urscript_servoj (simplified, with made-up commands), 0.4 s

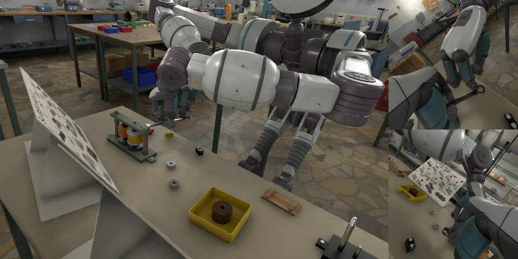R joints -29 123 57 136 34 -53 86, 671 -127 124, 33 10 -94, 90 28 34, 0, tips 30 55 100, 26 57 152, 8 55 93. L joints 123 19 -86 80 115 -71 -46, 744 -132 107, -2 5 -100, 24 97 4, 0, tips 25 -43 133, 28 -71 134, 9 -56 79. Torso joints 345. Base. Camera 1280 444 514, -68 -57 -47, -67 74 7
right: servoj([-0.5075, 2.1410, 1.0031, 2.3697, 0.5885, -0.9265, 1.4986])
right: rq_move(255)
right: set_thumb([0.030, 0.055, 0.100])
right: set_index([0.026, 0.057, 0.152])
right: set_middle([0.008, 0.055, 0.093])
left: servoj([2.1458, 0.3305, -1.4944, 1.3933, 2.0021, -1.2309, -0.8003])
left: rq_move(254)
left: set_thumb([0.025, -0.043, 0.133])
left: set_index([0.028, -0.071, 0.134])
left: set_middle([0.009, -0.056, 0.079])
set_torso([0.345])
set_base([0.000, 0.000, 0.0000])

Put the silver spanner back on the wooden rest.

right: servoj([-0.5200, 2.1837, 1.0178, 2.3679, 0.5815, -0.9748, 1.5491])
right: set_thumb([0.030, 0.055, 0.099])
right: set_index([0.026, 0.060, 0.153])
right: set_middle([0.008, 0.054, 0.094])
left: servoj([2.1381, 0.3236, -1.4820, 1.3699, 2.0185, -1.2683, -0.8611])
left: rq_move(255)
left: set_thumb([0.025, -0.052, 0.129])
left: set_index([0.029, -0.063, 0.130])
